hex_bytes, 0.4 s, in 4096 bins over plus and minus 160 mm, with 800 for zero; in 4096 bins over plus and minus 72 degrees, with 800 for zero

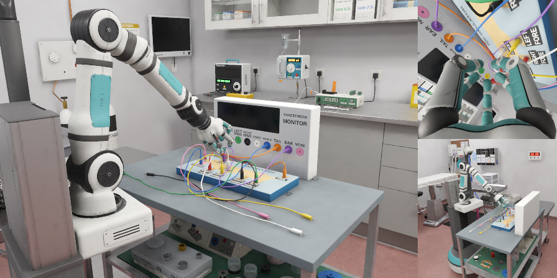R 49 372 1349, 47 65 59, -76 -3 65, 34, tips 0 -25 147, 24 -8 146, 15 20 147, -15 20 147, -24 -8 146. Base. Camera 537, -1 26 97, 100 2 0

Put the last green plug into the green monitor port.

925A566FE81289FB69C8B800800800800800800800800800800800800800800800800800800
